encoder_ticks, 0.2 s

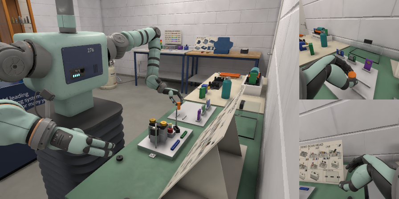R joints -6 75 -2 134 75 -35 83, 389 -233 212, 14 81 -57, 98 -17 0, 35, tips 13 15 104, 20 63 105, 6 63 105. L joints 53 102 -120 133 -27 -69 -136, 313 408 75, 62 -45 -64, -58 -81 0, 16, tips 13 -24 104, 17 -52 105, 3 -53 105. Torso joints 314. Base. Camera 682 -500 469, -49 80 -36, 86 52 -2
1978,2899,2030,3572,2899,1653,2990,35,13,15,104,20,63,105,6,63,105,2650,3205,679,3558,1737,1258,496,16,13,-24,104,17,-52,105,3,-53,105,314,0,0,2048

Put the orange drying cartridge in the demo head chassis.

1978,2899,2030,3572,2899,1653,2990,36,13,15,104,20,64,105,6,63,105,2653,3201,681,3567,1717,1273,474,2,14,-33,102,17,-46,103,3,-49,104,314,0,0,2048
